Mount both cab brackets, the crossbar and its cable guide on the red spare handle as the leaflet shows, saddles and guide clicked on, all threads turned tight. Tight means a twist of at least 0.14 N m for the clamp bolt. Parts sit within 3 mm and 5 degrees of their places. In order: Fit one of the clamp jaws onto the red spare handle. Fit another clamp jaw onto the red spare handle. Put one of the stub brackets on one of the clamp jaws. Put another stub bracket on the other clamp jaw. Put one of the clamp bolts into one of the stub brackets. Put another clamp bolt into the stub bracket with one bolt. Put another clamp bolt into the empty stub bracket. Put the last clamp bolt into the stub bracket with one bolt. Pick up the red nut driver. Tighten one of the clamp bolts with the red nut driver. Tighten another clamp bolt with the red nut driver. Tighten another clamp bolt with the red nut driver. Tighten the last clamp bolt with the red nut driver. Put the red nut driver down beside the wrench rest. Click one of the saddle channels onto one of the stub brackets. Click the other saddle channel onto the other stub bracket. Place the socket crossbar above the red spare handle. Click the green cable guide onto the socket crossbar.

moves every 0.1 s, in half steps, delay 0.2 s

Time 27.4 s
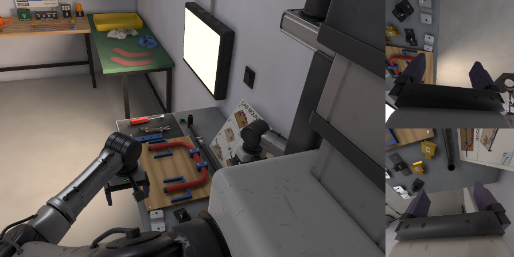C535 R565692456500600500594500533094e620646396 L466673405500600500406500467094e432636331

hold
R500494500 L500494500
R500480500e500482500 L500480500e500482500
R500464500e500464500 L500464500e500464500
R499454502e500454500 L499454502e500454500
R500454500e500456500 L500454500e500456500
R500460500e500458500 L500462500e500458500
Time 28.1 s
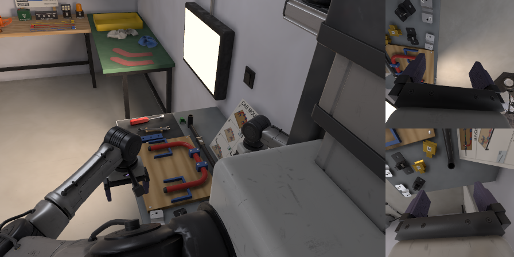C535 R565684456500600500594500533094e620640396 L466665405500600500406500467094e431629331

R500474500e498468499 L500476500e501470498
hold
hold
hold
hold
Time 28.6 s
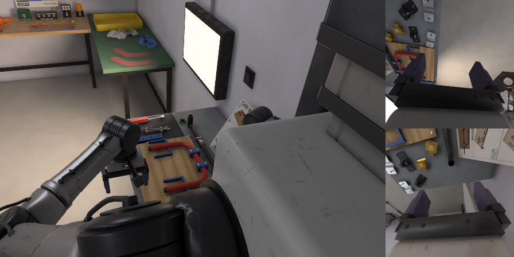C535 R565680456500600500594500533094e619634396 L466661405500600500406500467094e432623331

L500498500
R496502494500496500500 L501502492500502500500
R485504482499486502500 L501506479500508500500
R469506461499468504500 L503512456501516498500
R450508439500450506500 L505518429501526498500
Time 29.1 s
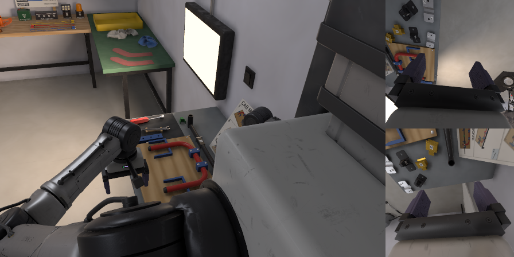C535 R563680454499600500592501540094e620634395 L467662402500600500404500471094e431624330

R434512418501436509500 L505526406501536498500
R424514406502424511500 L504530389501542496500
R417514401502418511500 L505532381502544494500
R414514398504416512500 L504532378501546496500
R416514399506416513500 L504532378503546497500
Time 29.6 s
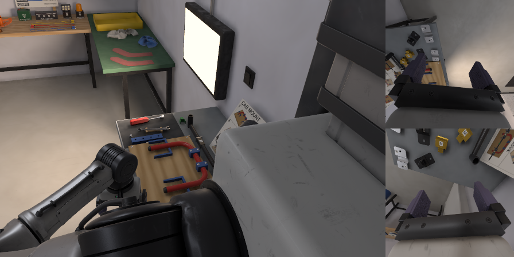C535 R544683430491600498547506588094e619639390 L468669374503600501400503506094e422623309

R420516398507420511500 L506532379503546497500
R432518396507426505500 L507534377503546497500
R452520393509438493500 L506532379503544497500
R479524394510452478500 L505532381503544497500
R504528401510470466500 L505532381503546497500
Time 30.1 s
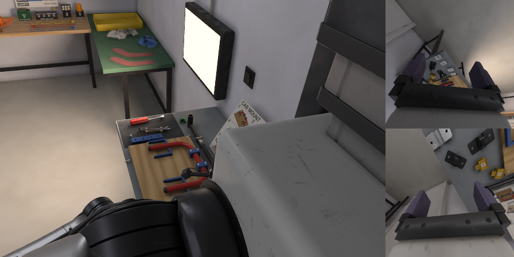C535 R527688402491600499481500598094e612642387 L470678341507600503412504547094e414613284

R519524420509484463500 L505532381503546497500
R519516441507492470500 L506534379505544498500
R512510466502496482500 L508534379505544498500
R507504488501498492500 L506532379505546498500
L506530385505544498500
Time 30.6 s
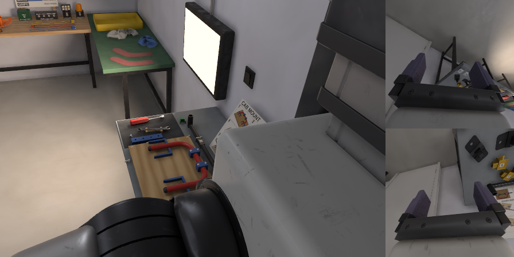C535 R530693385516599505469500595094e605645383 L473687309510599504440503580094e411600267

R500500500 L504528395505538498500
R500500500 L503522416505530498500
L502516441503522499500
L502510465500514500500
L503504486
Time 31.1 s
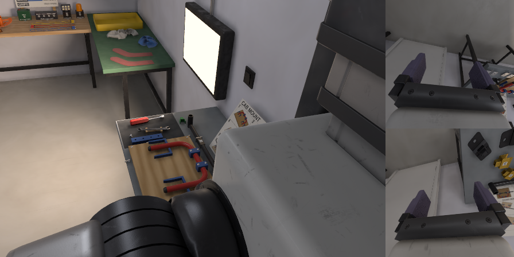C535 R530693385516599505469500595094e605645383 L474693287513599505465500594094e411593260

hold
hold
hold
B501500498
B504500495
B508500490
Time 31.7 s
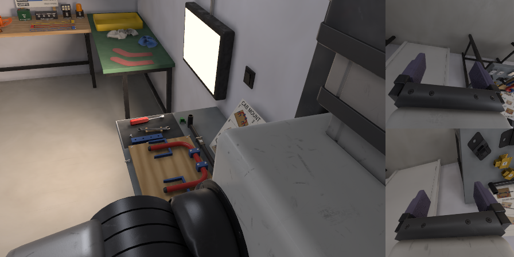C535 R531693385516599505469500595094e605645383 L474693285513599504467500594094e411593260

B512500486
B516501482
B519501478
B523501474
B527502470
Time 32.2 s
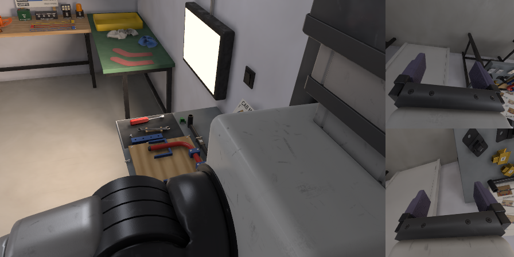C535 R533693393516599504475500597094e607645387 L470693296513599503473500596094e407593275

B531503466
B534504462
B538506459
B542507456
B545509453
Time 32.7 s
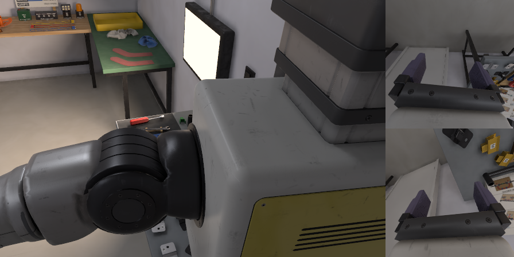C535 R539693411517599502488500599094e611645395 L464693323514599502486500599094e398593310

B549512449
B552515447
B555518445
B558521442
B559525440
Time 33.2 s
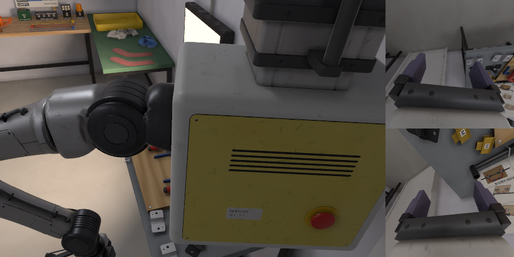C535 R546693437517599499507500600094e614645407 L456693365514599499505500600094e388593365

B560529439
B561533438
B562537436
B562540435
B561544434
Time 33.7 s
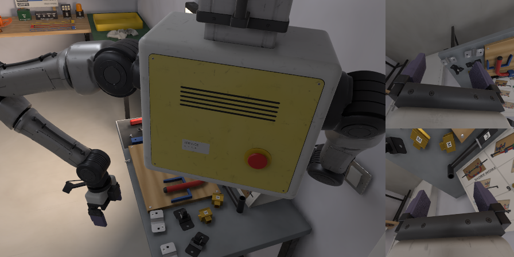C535 R553693467516599495530500596094e612645422 L449693418513599496528500596094e383593433

B558548434
B556551434
B554552434
B551554434
B547557435
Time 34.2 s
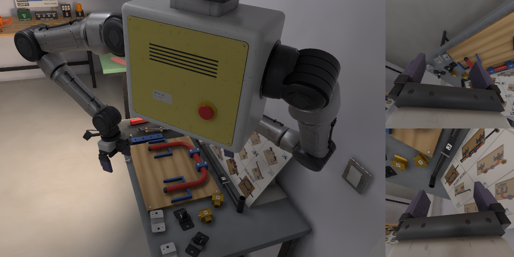C535 R558693496514599491552500585094e605645438 L445693474512599493550500586094e385593504

B542558436
B539558438
B535558438
B530556441
B527555443
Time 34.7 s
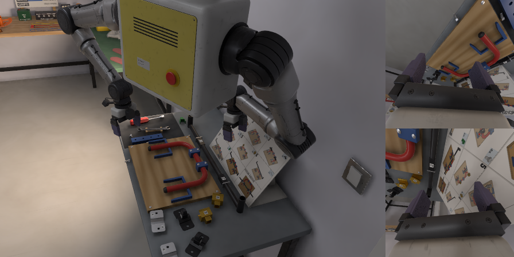C535 R561693520512599488573500569094e592645451 L446693528509599490571500570094e395593568

B523553445
B519550447
L498500499 B516547450
B513544453
B510541456
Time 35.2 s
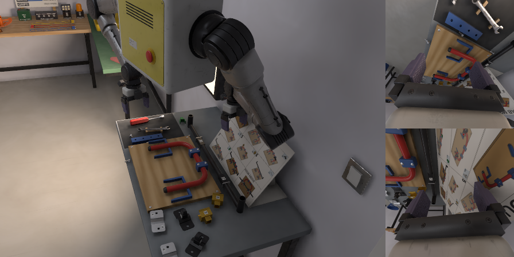C535 R561693532509599486584500555094e578645460 L450693561507599488583500556094e409593615

B508538459
B506534463
B505530467
B504526470
B502522474
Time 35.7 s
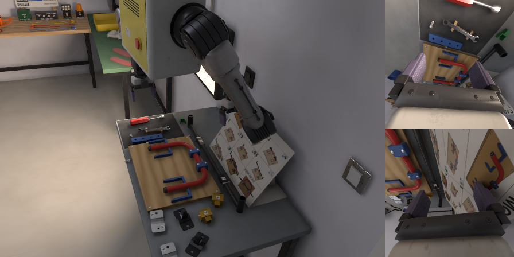C535 R560693540507599485591500541094e566645466 L454693586505599487591500542094e422593644

B501519478
B501515482
B500512486
B500508490
B501504495
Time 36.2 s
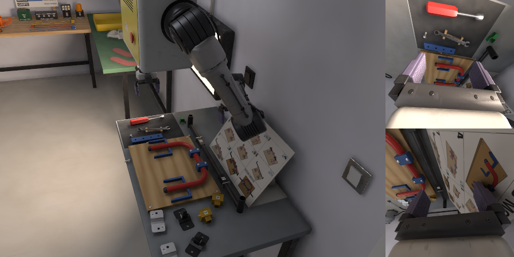C535 R559693542506599484594500534094e559645468 L457693595505599487593500536094e429593657

hold
hold
hold
hold
R497500484
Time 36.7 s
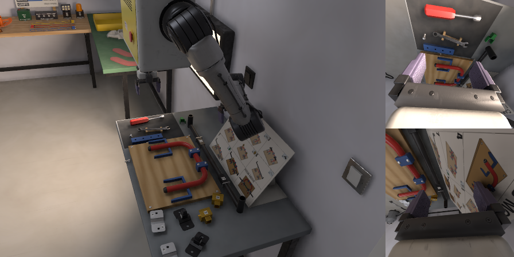C535 R559693542506599484594500533094e559645468 L457693596505599487593500535094e430593658

R492500465502500501500
R487500436504500501500
R483500413506500502500
R478500392506500502500
R475500382506500502500
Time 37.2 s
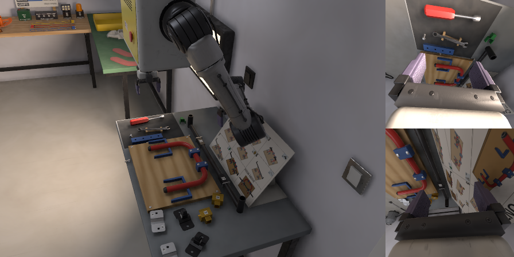C535 R556693527505599487594500533094e558645454 L457693596505599487593500535094e430593658

R474500378506500502500
R474500378505500504500
R474500378505500504500
R476500380506500502500
R474500380508498503500
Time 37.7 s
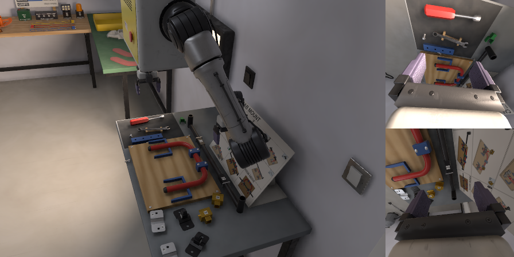C535 R550693498503600492594500533094e552636420 L457693597505599487593500535094e430593658

R474500380508498503500
R474500378506500502500
R476500378506500502500
R476498378507500505500
R476498378507500505500
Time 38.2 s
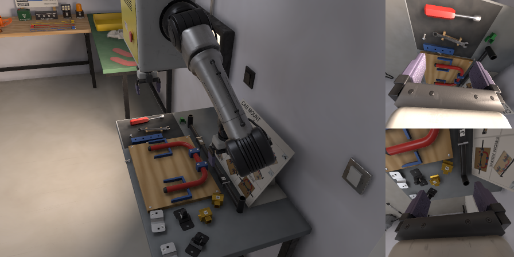C535 R544693465501600499594500534094e545612392 L457693597505599487593500535094e430593658

R474500378506500502500
R474500380506500502500
R477498389506500502500
R480498403506500502500
R483500430504500501500
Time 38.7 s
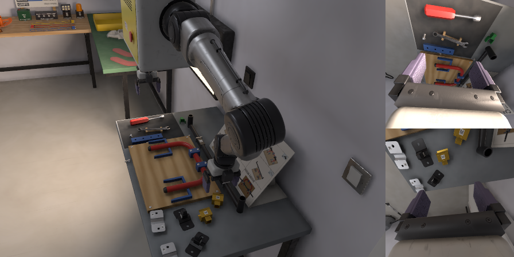C535 R538692433499600504594500534094e541583379 L457693596505599487593500535094e430593658

R489500454502500501500
R496500477
hold
hold
hold
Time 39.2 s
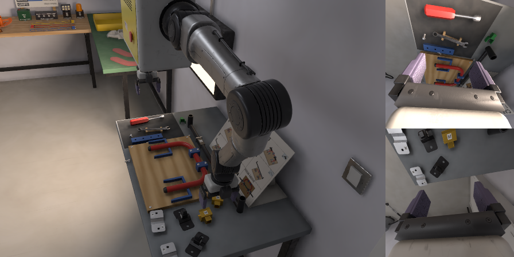C535 R535692421498600506594500534094e540575378 L457693597505599487593500535094e430593658

hold
R489508502500492500460
R475520506501480498460
R454536509499464497460
R439550510499448497500
R425562513499436497460
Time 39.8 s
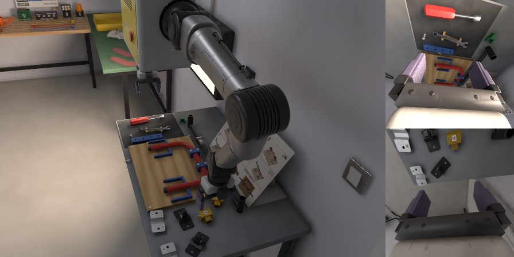C535 R530696422498600506588499548087e539580378 L457693596505599487593500535094e430593658

R415570516498430495500
R410572518498428495500
R409572516497426497500e472590524
R410572514497426497500e472588530
R413570517497426497500
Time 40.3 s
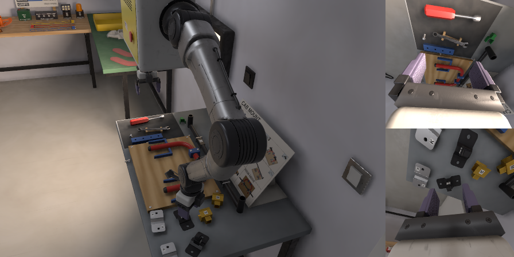C535 R507715426498600503541498591047e532603382 L457693596505599487594500535094e430593658

R417564517496434499500
R431556513498442499500
R450540507498458499500
R469524504498474499500
R484510503500488500500
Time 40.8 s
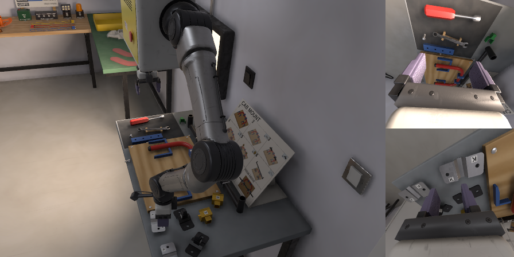C535 R488731430500600500485500599047e524622391 L457693597505599487594500535094e430593658

R496504501500496500500
hold
R500500500
hold
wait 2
R500508500
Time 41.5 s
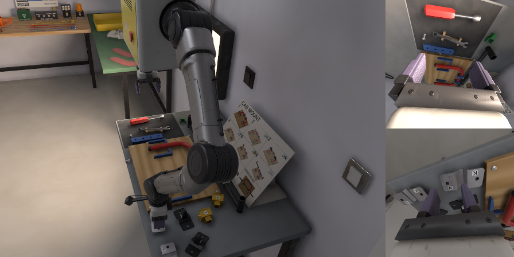C535 R486732430500600500479500598047e523624392 L457693597505599487593500535094e430593658

R501516498500502500500
R500526500
R501534498
R500536500
R500532500
R500522500
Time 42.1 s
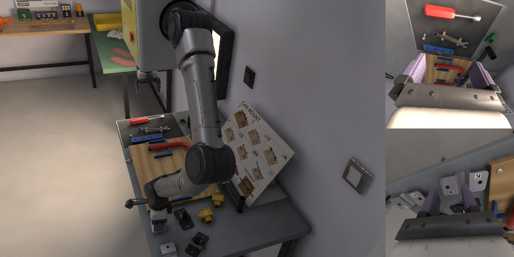C535 R486740430500600500480500598047e521628395 L457693597505599487594500535094e430593658

R499514497
hold
R500502500
hold
R500500500500502500460
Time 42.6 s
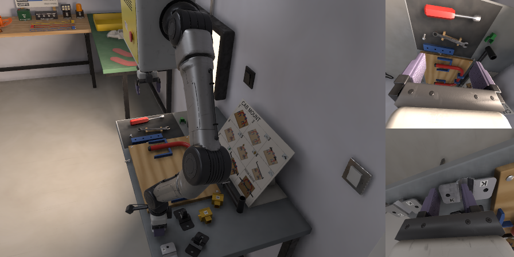C535 R486743429500600500480500598047e520630397 L457693596505599487593500535094e430593658

R500500500500502500460
R500500500500500500460
R500500500500500500460
R500500500500500500490
R500500500500500500490
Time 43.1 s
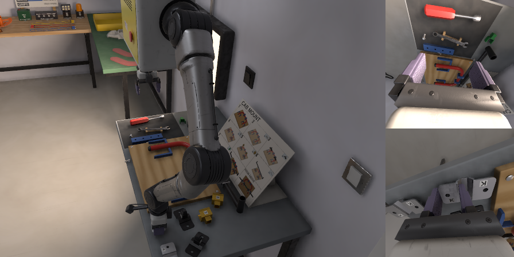C535 R486743429500600500481500598037e520630397 L457693596505599487594500535094e430593658

R500500500500500500490
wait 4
R500492500
R501484504
R498472518500496500500
R497464537500494500500
R495460566500492500500
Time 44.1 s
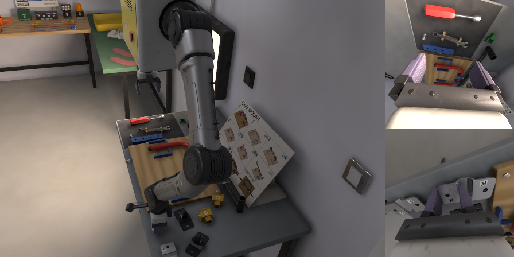C535 R485739432500600500479500598036e521629396 L457693596505599487593500535094e430593658

R494460587500488500500
R493466602500486500500
R491474601500486500500e508542543
R493492583502488501500
R495506560502492501500
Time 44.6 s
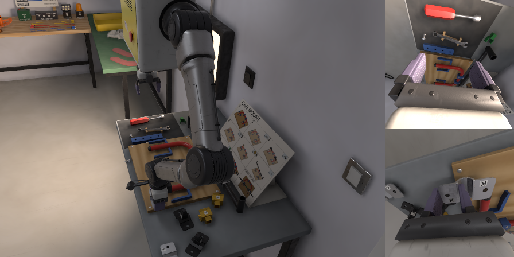C535 R484731453500600499469501595036e523635402 L457693596505599487593500535094e430593658

R497514531
R500516513
R501510503
hold
hold
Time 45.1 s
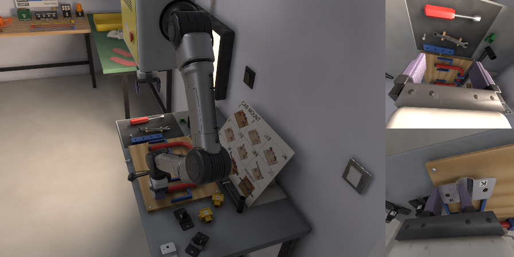C535 R483734462500600500466500594036e523641408 L457693597505599487594500535094e430593658

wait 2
R500504500
R500508500500498500500
R500512500
R498516499
R498516499
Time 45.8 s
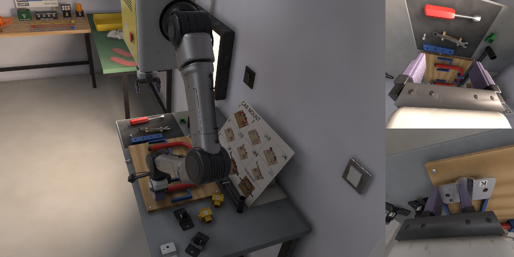C535 R483736462500600500465500594036e522641409 L457693597505599487593500535094e430593658

R500514500
R501510498
R500506500
R500502500
hold
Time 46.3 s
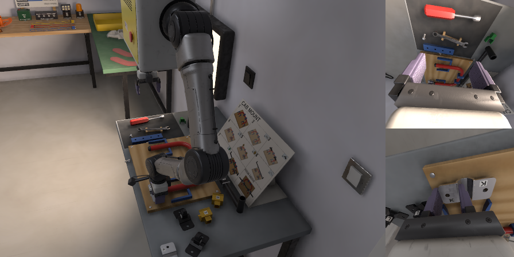C535 R483739462500600500465500594036e522642410 L457693596505599487593500535094e430593658

hold
R500500500500500500511
hold
hold
hold
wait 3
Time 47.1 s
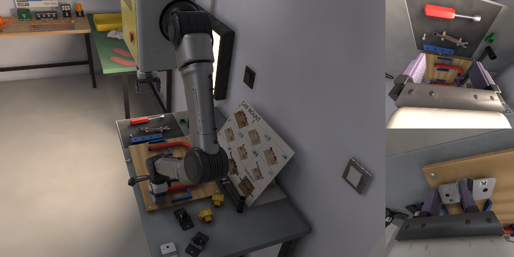C535 R483739462500600500465500594047e522642410 L457693597505599487594500535094e430593658

hold
R498492499
R494486500
R475482504
R457484508
R441492510
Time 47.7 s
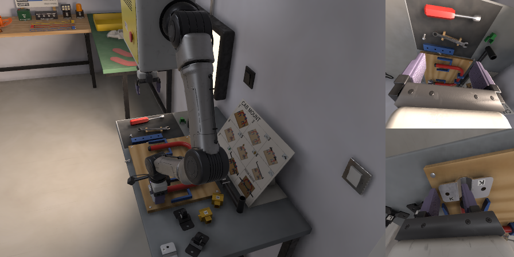C535 R479736462500600500465500594047e521642409 L457693596505599487593500535094e430593658

R436502511
R452516510
R476526508
R505524508
R526516511
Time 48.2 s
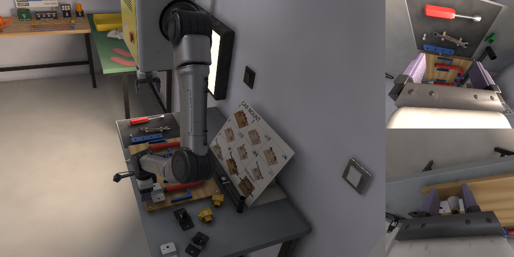C535 R468739464500600500465500594047e512646413 L457693597505599487593500535094e430593658

R540508513
R546502515
R549502518
R549500518
R551500519
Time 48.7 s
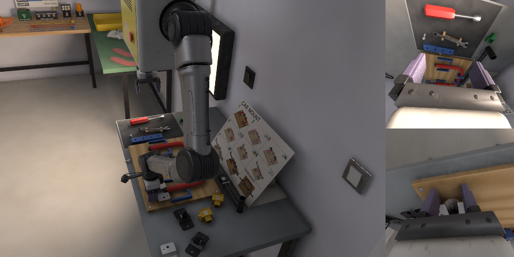C535 R477741468500600500465500594047e517647415 L457693596505599487593500535094e430593658

R547500517
R543500516
R539500514
R532500512
R524500509
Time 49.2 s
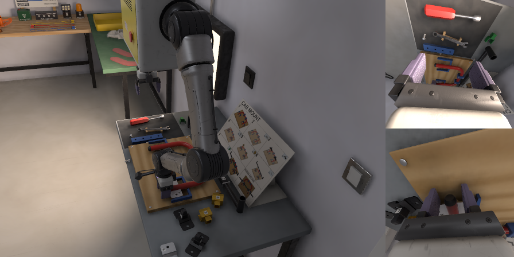C535 R490740473500600500465500594047e524646416 L457693596505599487593500535094e430593658

R517500506
R511500504
R506500502
hold
hold
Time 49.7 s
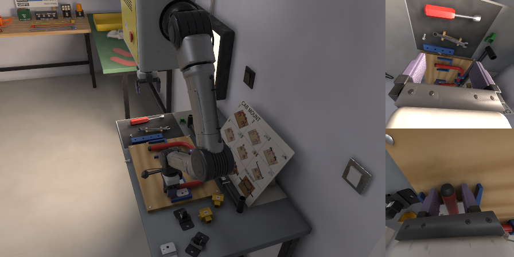C535 R494740474500600500465500594047e527646417 L457693596505599487594500535094e430593658

R500498500
R498494499
R495484496
R493474491
R496464477
R502462460
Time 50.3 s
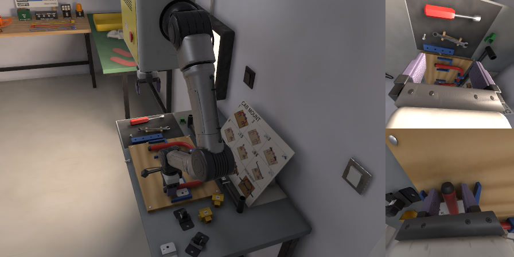C535 R493737473500600500465500594047e527645415 L457693597505599487593500535094e430593658

R507470434
R509480412
R509492393
R512500385
R513502383500498500500
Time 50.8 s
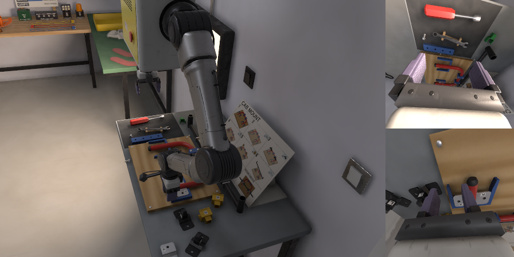C535 R495730451500600500465500594047e529633401 L457693596505599487594500535094e430593658

R513502383
R514504381
R514504381
R514504381
R511502383
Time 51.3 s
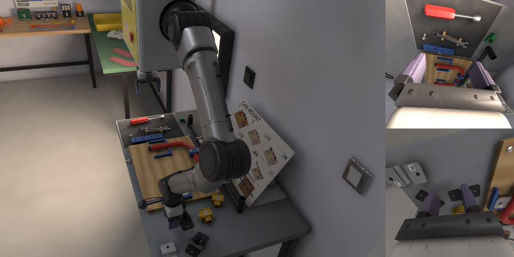C535 R499731423500600500464500593047e530617389 L457693596505599487594500535094e430593658

R511502393
R510502408
R508502433
R503500456
R501500481
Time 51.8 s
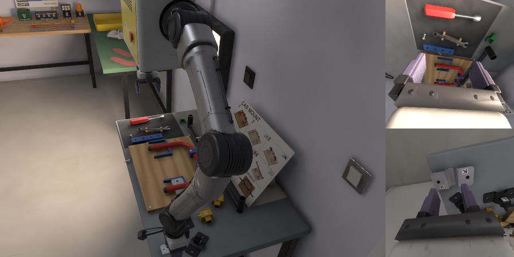C535 R502732395500600500464500593047e528609383 L457693596505599487593500535094e430593658

R502502494
hold
hold
hold
R499508502
R500518500
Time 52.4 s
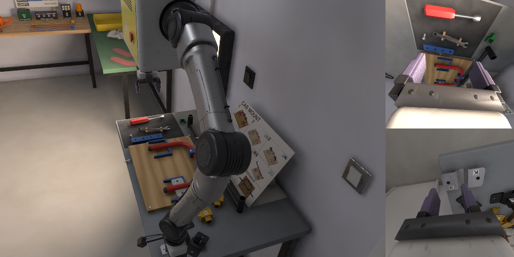C535 R502732394500600500464500593047e527609383 L457693597505599487593500535094e430593658

R502528501e499526515
R501536498
R502538501
R497532501
R500522500
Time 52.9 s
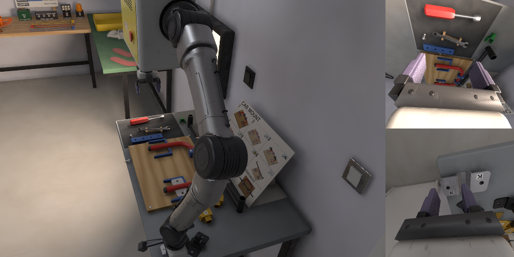C535 R502741394500600500464500593047e525616387 L457693597505599487594500535094e430593658

R502514501
R501506498
hold
hold
R499500502500500500460
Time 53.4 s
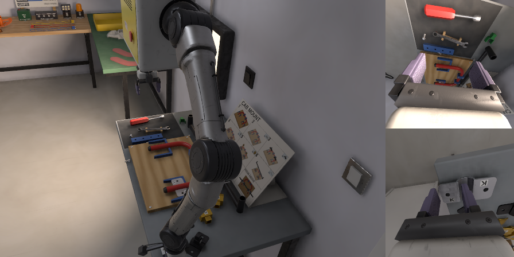C535 R502743394500600500464500593047e524618388 L457693596505599487593500535094e430593658

R500500500500500500460
R500500500500500500460
R500500500500500500460
R500500500500500500490
R500500500500500500490
R500500500500500500490
